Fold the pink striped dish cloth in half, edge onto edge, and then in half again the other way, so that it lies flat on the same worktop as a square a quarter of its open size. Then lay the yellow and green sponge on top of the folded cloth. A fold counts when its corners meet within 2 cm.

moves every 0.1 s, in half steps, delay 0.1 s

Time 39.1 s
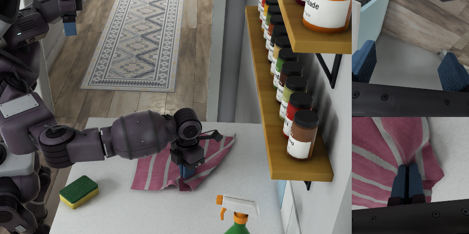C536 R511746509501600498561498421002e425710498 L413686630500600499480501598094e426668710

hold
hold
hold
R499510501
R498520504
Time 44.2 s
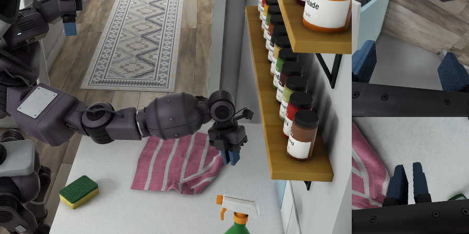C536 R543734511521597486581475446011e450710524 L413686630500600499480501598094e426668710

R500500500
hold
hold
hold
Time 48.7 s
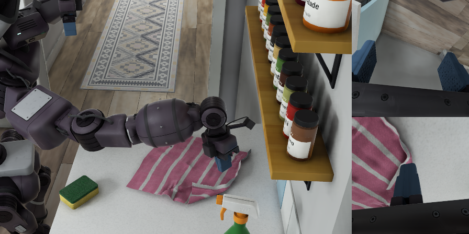C536 R537733502521597488557478421000e444710516 L413686630500600499480501598094e426668710

hold
hold
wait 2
R500502500
hold
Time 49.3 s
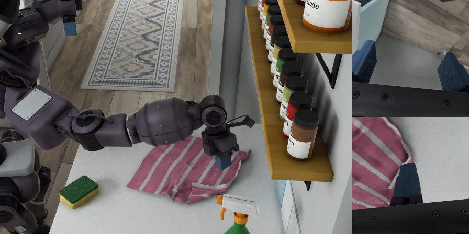C536 R538733503521597489557478421000e444709516 L413686630500600499480501598094e426668710

R500502500
hold
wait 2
R488500508499488501540
R474498519497474503540
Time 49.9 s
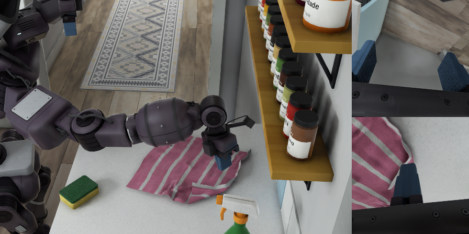C536 R537733503521597489558478421000e444710516 L413686630500600499480501598094e426668710

R457498527497456506540
R445498536494440508540
R437500541494430508540
R432500545496428510540
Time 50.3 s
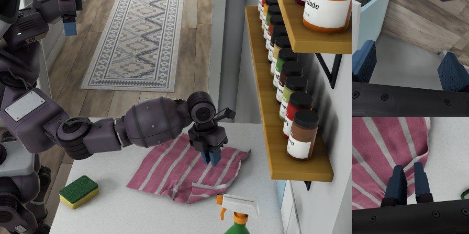C536 R528733510520598493582479448022e436710507 L413686630500600499480501598094e426668710

R428498546494428511540
R427498548494426511532
R427500548496426510500
R428502546496428510500
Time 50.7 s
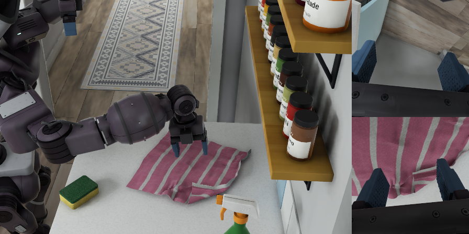C536 R513733519516599499599484498075e424706498 L413686630500600499480501598094e426668710

R430508545494428511500
R431514544494426511500
R436524537496426510500
R443532533496428510500
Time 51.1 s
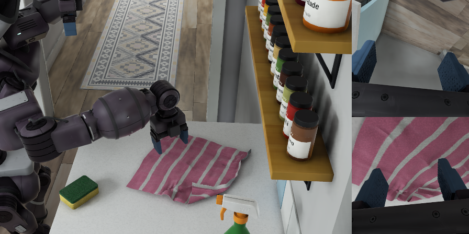C536 R498735528509600501586492550075e415701494 L413686630500600499480501598094e426668710

R457538524496428510500
R471538516496432510500
R481530507496448507500
R487522504497468506500
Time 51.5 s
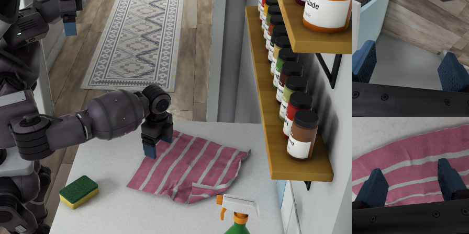C536 R489742533501600501551499586075e411698492 L413686630500600499480501598094e426668710

R494510503499484501500
hold
hold
hold
